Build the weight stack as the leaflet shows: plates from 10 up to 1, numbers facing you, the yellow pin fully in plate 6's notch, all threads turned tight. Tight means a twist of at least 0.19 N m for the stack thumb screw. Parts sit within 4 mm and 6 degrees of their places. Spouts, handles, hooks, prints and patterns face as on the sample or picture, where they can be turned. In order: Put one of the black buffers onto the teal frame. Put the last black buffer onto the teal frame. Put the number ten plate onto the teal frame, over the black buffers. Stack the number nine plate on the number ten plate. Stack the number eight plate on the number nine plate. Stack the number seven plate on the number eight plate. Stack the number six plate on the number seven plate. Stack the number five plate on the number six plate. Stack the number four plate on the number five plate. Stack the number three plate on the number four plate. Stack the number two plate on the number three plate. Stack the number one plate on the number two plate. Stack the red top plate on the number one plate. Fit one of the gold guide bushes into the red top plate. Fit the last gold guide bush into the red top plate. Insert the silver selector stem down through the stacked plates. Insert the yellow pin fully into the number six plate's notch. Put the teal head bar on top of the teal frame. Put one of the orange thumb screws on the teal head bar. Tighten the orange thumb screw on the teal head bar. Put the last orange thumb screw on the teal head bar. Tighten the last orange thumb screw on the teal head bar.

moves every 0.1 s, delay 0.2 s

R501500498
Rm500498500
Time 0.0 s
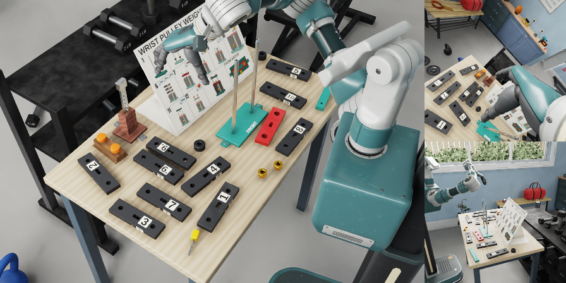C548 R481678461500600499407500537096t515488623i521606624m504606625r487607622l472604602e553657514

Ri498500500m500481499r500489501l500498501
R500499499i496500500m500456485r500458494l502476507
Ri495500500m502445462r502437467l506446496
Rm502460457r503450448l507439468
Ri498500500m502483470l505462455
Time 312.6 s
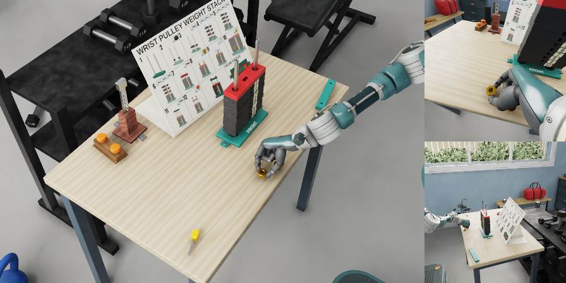C548 R535768464468587461423501564009t515530624i515564625m506544566r490540558l479540553e640703505

R497452505500501500500m500501498r499501499l500501499e498476515
R493449514500502500500e498472516
R490449521500502500500e498471515
R489449523500503500500r500502499e498471514
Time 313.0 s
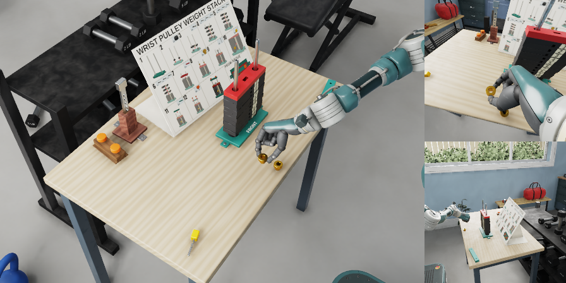C548 R533746468467586462425500566009t515531624i516564625m506545563r490542556l478541551e639694511

R490448524500504500500e498471513
R490448523500504500500e498472511
R490447522500504500500e497473509
R491447521500505500500e496475507
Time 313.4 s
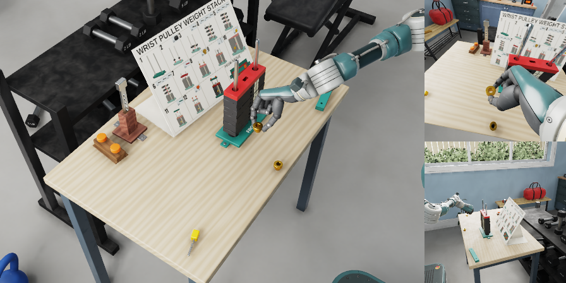C548 R530727477465586464428500569009t515531624i516564625m506545563r490543556l478542551e638682516

R492447521500507500500e494476506
R492448520501509500500e492477505
R490449521501512500500e487478503
R487451524500514500500e483480501
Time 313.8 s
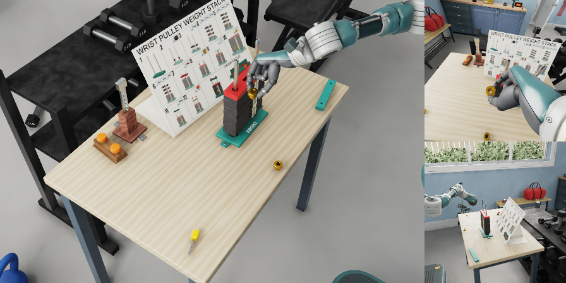C548 R526705487462587467435500576009t515531624i516564625m506545563r490543556l478542551e636672519

R484460528500515500500e482483500
R480473532500514500500
R482491528500511500500
R489509515
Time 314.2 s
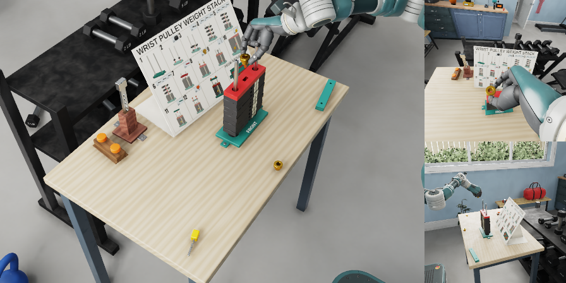C548 R519689499456587476452500588009t515531624i516564625m506545563r490543556l478542551e628665519

R497515504
R500509500
hold
R500500498
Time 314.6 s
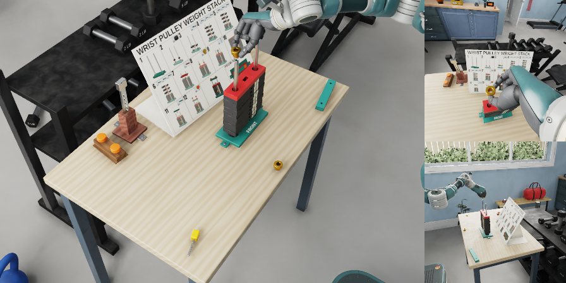C548 R516693504455586477456501590009t515531624i516564625m506545563r490543556l478542551e627667518

hold
hold
hold
R502503499
R503507499500501500500
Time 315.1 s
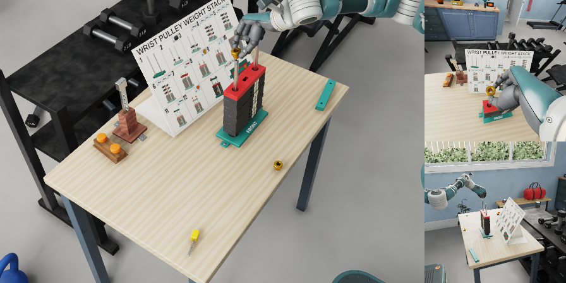C548 R516693504455586478456501590009t515531624i516564625m506545563r490543556l478542551e626667518

R502509499
R501508498
R500507499
R500506499
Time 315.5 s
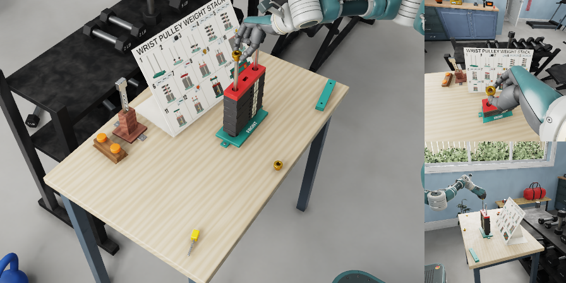C548 R516696504455586478457501590009t515531624i516564625m506545563r490543556l478542551e627669518

hold
hold
hold
R501509498
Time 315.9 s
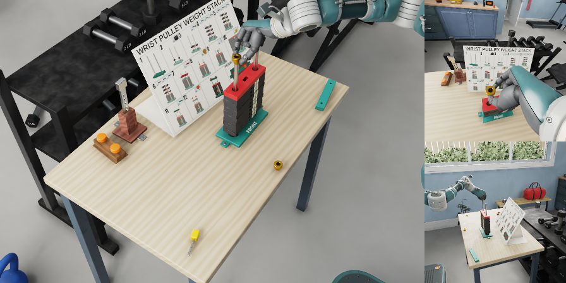C548 R516698504455586478457501590009t515531624i516564625m506545563r490543556l478542551e627669518

R501519498
R501530499e503510498
R500534499e503511498
R500535498
